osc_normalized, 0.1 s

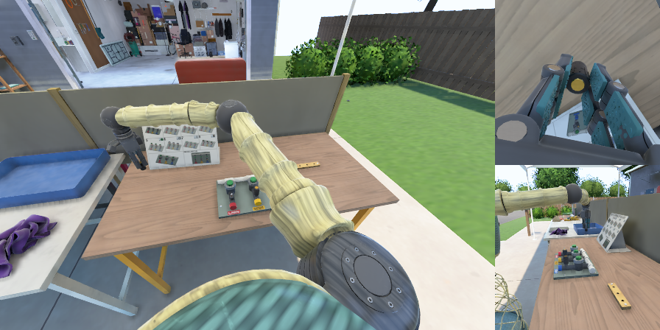R 929 -59 143, 1 -1 -100, 100 4 1, 24. Base. Head -41 41. Camera 114 -55 663, 57 -49 -65, -65 -76 0

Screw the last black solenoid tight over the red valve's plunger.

[-0.025, -0.016, -0.002, 0.000, 0.003, 0.069, 0.68, 0.000, 0.000, 0.000, 0.000, 0.000]
